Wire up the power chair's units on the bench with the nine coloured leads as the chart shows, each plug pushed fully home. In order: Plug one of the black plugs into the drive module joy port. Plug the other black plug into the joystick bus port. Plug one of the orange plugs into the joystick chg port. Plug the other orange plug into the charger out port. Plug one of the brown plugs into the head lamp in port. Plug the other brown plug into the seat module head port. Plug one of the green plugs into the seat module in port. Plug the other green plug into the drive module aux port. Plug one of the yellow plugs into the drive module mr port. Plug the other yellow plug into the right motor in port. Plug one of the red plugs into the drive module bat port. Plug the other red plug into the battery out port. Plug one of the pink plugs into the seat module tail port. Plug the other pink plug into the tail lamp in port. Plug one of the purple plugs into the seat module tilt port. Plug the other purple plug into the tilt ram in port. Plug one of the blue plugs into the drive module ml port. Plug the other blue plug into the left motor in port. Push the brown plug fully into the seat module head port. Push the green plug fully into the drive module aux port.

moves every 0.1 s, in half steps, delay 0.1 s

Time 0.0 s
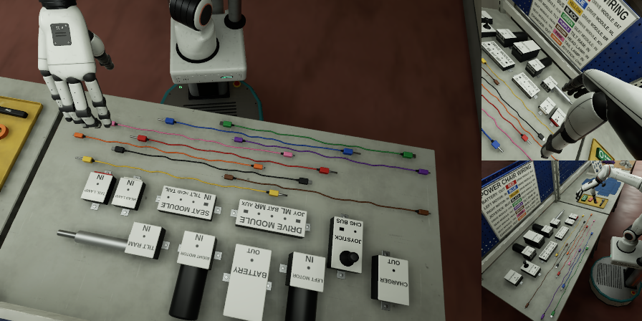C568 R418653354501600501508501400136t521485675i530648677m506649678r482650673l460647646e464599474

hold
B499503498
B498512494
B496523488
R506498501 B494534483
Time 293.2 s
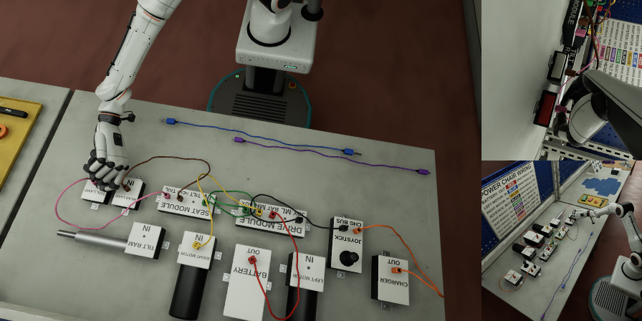C568 R385725320435543437567493426008t522546654i525588657m509563592r486560581l469558574e467627430

R516452514m499500509r500499504l501498506
R530428523i500499500m499501506r500500503l500500504
R543418530500502498500i500499500m500500503r500500503l500500502
R563430532502512498500m500500502r500499504l500500503
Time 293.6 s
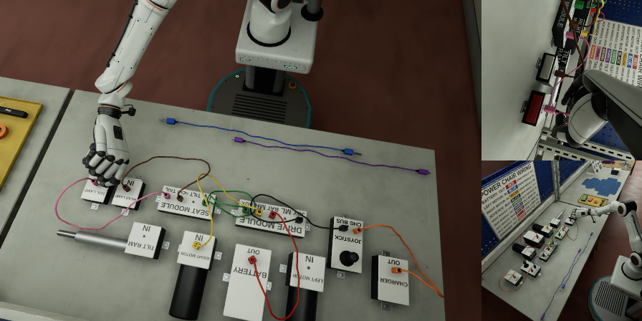C568 R390713324435542437567492426010t524544655i525590657m509561604r486558589l469556581e475616436

R581452532502522498500r500500503
R596476531504528499500m500501501r500500503
R600490531505532497500m500501501l501500501
R602502532505530497500
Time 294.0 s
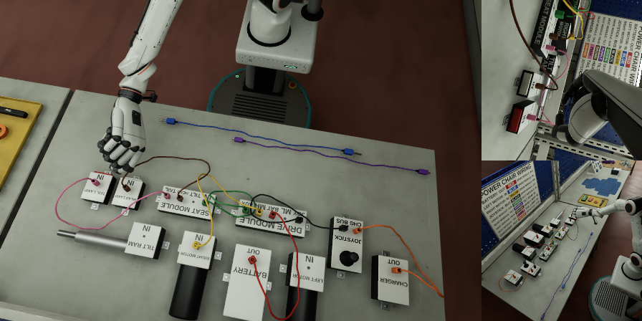C568 R407704331426544450553493416010t524544655i525590657m509561605r486557593l469556584e494600441

R601508534505526497500
R601512534504522499500
R600514531504520499500
R602516530505520497500
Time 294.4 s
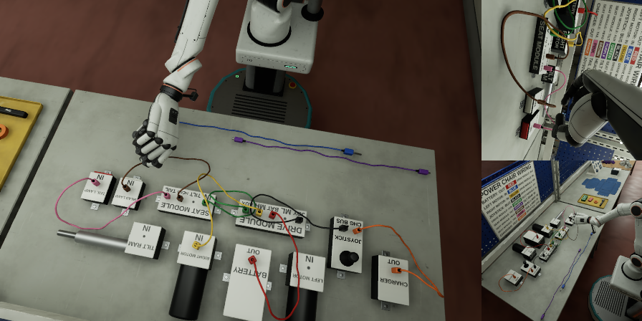C568 R429706339419547466536495407010t524544655i525590657m509562605r486557594l470556584e508594446

R598514529505518497500
R600516531502518498500
R600518531502518498500
R598520531505520497500
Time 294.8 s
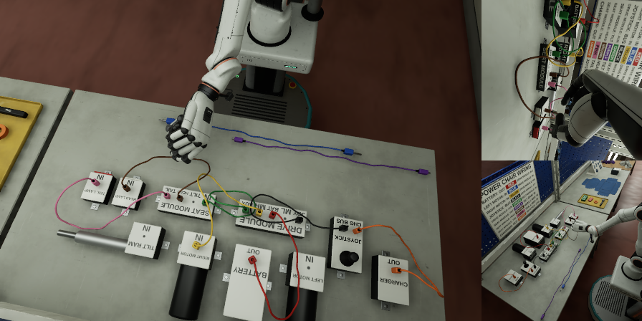C568 R450709346416549478523496403010t524544655i525590657m509562605r486557594l470556584e519591449

R596520529505520497500
R598522529503520497500
R596522529503520497500
R596526531505522497500
